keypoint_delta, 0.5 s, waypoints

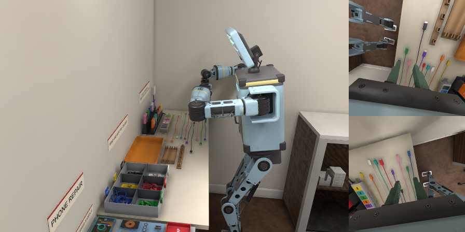R 266 699 2273, 0 100 0, 99 0 -12, 34. L 206 695 1764, -1 100 -1, -99 -1 14, 33. Base. Camera 872, 1 35 93, 100 -3 0

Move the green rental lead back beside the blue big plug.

R500499499499501499499501499 L499500499501500499501500499 B500494510
